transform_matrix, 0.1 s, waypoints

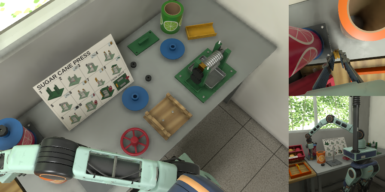R 478 427 853, 9 -7 -99, -98 -16 -8, 20. Base. Camera 27 136 1982, 32 -25 -91, -62 -78 -1
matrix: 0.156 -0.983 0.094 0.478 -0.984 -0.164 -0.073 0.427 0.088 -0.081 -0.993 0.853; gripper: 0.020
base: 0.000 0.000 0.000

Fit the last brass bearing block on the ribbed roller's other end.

matrix: 0.036 -0.996 0.084 0.478 -0.995 -0.043 -0.085 0.423 0.088 -0.081 -0.993 0.906; gripper: 0.010
base: 0.000 -0.001 0.000
